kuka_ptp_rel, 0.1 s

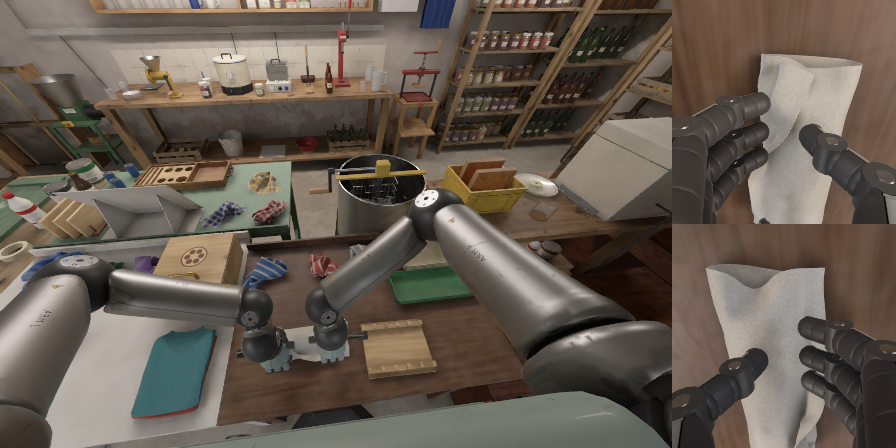R joints 80 3 -126 110 -61 -32 15, 342 -16 72, 17 0 -98, -98 -1 -17, 22, tips 0 -21 145, 23 19 147, 0 19 147, -23 20 146. L joints 69 32 -115 121 -66 -44 -5, 334 132 75, 17 0 -99, 99 0 17, 22, tips 0 21 145, 23 -19 147, 0 -19 147, -23 -19 147. Torso joints 890. Base. Camera 135 -8 817, 68 -8 -73, -11 -99 0

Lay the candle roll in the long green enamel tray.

R: PTP_REL {A1 0.19, A2 0.35, A3 0.26, A4 -0.13, A5 0.19, A6 0.84, A7 -0.61}
R: GRIP(36.8)
R: SET_thumb({thumb_x 0.0, thumb_y -4.1, thumb_z 0.0})
R: SET_index({index_x 0.0, index_y 3.4, index_z 0.0})
R: SET_middle({middle_x 0.0, middle_y 3.2, middle_z 0.0})
R: SET_ring({ring_x 0.0, ring_y 4.2, ring_z 0.0})
L: PTP_REL {A1 0.08, A2 0.16, A3 0.04, A4 -0.04, A5 0.10, A6 0.12, A7 -0.25}
L: GRIP(21.9)
